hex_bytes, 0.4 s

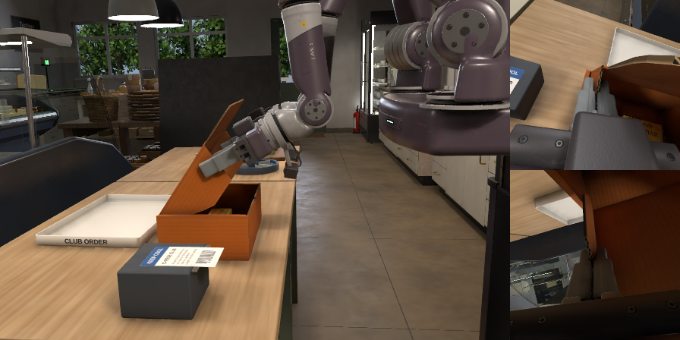R -68 170 1079, -88 45 16, -21 -7 -97, 6. L -93 171 854, -89 46 5, 2 -7 100, 6. Base. Camera 351, -1 21 98, 100 3 0

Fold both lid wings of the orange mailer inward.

9BD7C37D47974C07DCFFF6497CE7D4790B4B82DFF7800800800
